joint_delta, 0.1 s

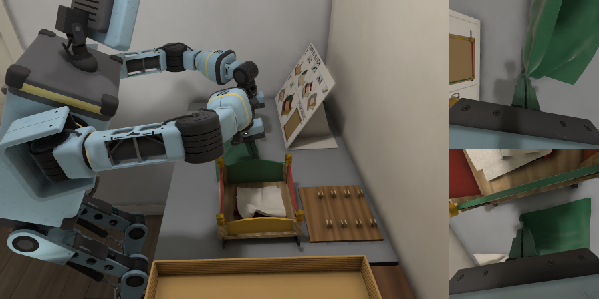R joints 129 19 -107 89 -97 74 -5, 584 -79 847, 24 -6 -97, -94 22 -25, 2. L joints 116 23 -90 70 85 -83 -55, 634 145 832, 7 -2 -100, -97 22 -7, 2. Torso joints 354. Base. Camera 351 -964 1527, 12 81 -58, 98 -20 -7

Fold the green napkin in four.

R504506493544477500543498 L497516500533499496518499
